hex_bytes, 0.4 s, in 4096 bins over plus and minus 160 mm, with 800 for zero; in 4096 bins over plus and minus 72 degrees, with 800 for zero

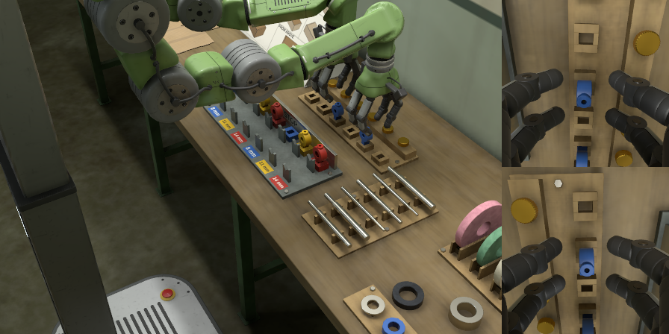R 237 908 1202, -1 100 -1, -88 -1 -48, 36, tips 18 -26 147, 18 26 147, -18 26 146, -18 -27 147. L 164 907 1336, -1 100 0, 87 1 48, 37, tips 18 26 147, 18 -26 147, -18 -26 147, -18 26 146. Base. Camera 1001, -3 65 76, 100 4 0

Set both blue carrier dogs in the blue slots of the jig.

7FD80880F800800800B748008008008008008008008008008008008007FE7F9810800800800B5B800800800800800800800800800800800800800800800
